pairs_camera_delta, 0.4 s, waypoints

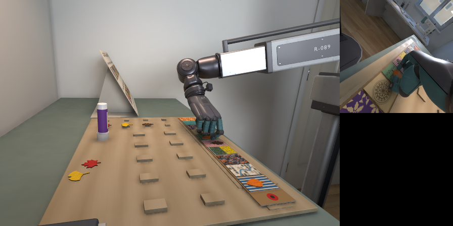R 117 81 616, -4 97 24, 48 23 -85, 3, tips 17 32 103, 17 68 105, 7 32 73, -8 29 66, -17 30 58. Base. Camera 1100, 5 -97 -26

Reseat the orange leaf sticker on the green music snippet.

position x=+1 y=-9 z=-1 rotation rx=-0.1 ry=-0.1 rz=+0.0 grip=-2 thumb thumb_x=+0 thumb_y=+1 thumb_z=+0 index index_x=+1 index_y=-6 index_z=-2 middle middle_x=+0 middle_y=+0 middle_z=+1 ring ring_x=+0 ring_y=+0 ring_z=-2 little little_x=+1 little_y=+0 little_z=+1 | base forward=+0 left=+0 turn_left=+0.0
